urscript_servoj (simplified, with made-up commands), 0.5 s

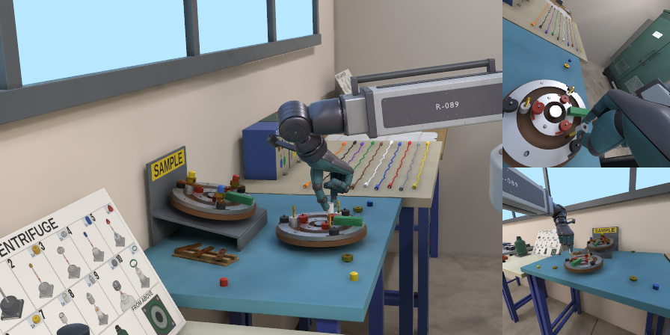R joints -14 85 24 -26 -113 135, 484 21 955, -1 0 -100, -57 -82 1, 0, tips 15 37 122, 16 62 122, 7 33 70, -8 29 64, -17 31 57. Torso joints 700. Base. Camera 225 1530 1369, 27 -94 -21, -96 -27 -4
servoj([-0.2422, 1.4797, 0.024, -0.4460, -1.9647, 2.3498])
rq_move(255)
set_thumb([0.015, 0.037, 0.122])
set_index([0.016, 0.062, 0.122])
set_middle([0.007, 0.033, 0.070])
set_ring([-0.008, 0.029, 0.064])
set_little([-0.017, 0.031, 0.057])
set_torso([0.700])
set_base([0.000, 0.000, 0.0000])

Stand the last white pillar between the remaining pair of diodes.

servoj([-0.2441, 1.4469, 0.028, -0.4462, -1.9433, 2.3635])
rq_move(254)
set_thumb([0.017, 0.049, 0.117])
set_index([0.018, 0.051, 0.119])
set_middle([0.007, 0.032, 0.071])
set_ring([-0.008, 0.029, 0.063])
set_little([-0.016, 0.031, 0.057])
